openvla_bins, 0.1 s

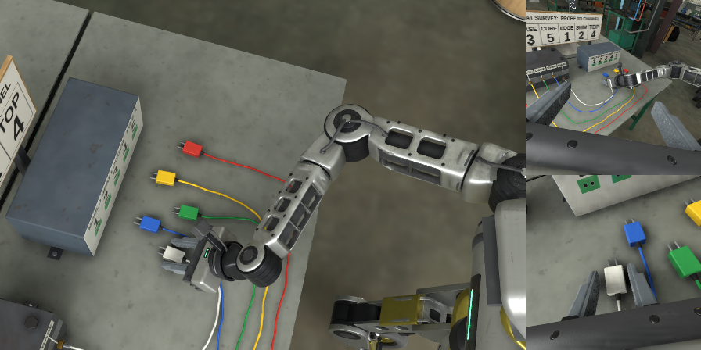R -169 151 1114, -78 0 62, 33 -85 42, 38. L 92 391 647, -49 -65 59, 87 -40 28, 110. Camera 1108, 11 -41 -91

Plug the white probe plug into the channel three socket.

128 128 129 128 128 128 0 128 128 128 128 128 128 255
